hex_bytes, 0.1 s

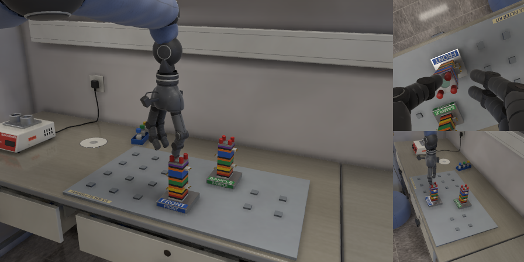R -75 357 854, -1 100 1, -68 -1 74, 43, tips 0 -38 179, 15 28 178, -15 28 178. Base. Camera 552, 1 34 94, 100 -2 0

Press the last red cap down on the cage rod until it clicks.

80A80775B800800800C3B8008137F8800800800800800800800800800
